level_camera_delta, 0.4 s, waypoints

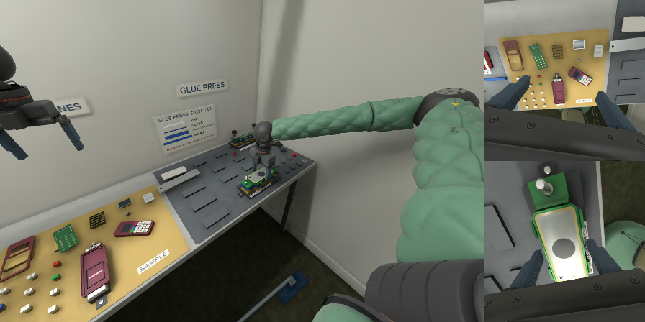R 89 487 579, 0 100 0, 64 0 -77, 74. L -511 230 368, 0 100 0, 92 0 38, 110. Base. Camera 552, 0 59 81, 100 0 0

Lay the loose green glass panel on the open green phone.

R502474514 L500500500500500500500 B500500500
